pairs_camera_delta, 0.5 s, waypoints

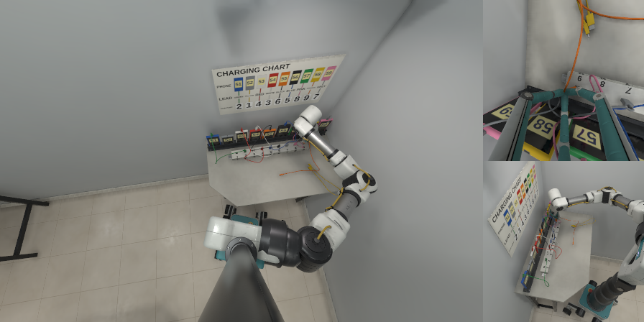R 417 -138 1120, 30 27 92, -94 -9 33, 0, tips 0 -4 200, 6 5 201, -2 4 200. Base. Camera 1079, 0 -36 -93

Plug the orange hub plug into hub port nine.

position x=+0 y=+0 z=+0 rotation rx=+1.9 ry=+0.3 rz=-1.8 grip=+17 thumb thumb_x=+0 thumb_y=+16 thumb_z=-6 index index_x=-18 index_y=-12 index_z=-8 middle middle_x=+16 middle_y=-12 middle_z=-8 | base forward=+0 left=+0 turn_left=+0.0
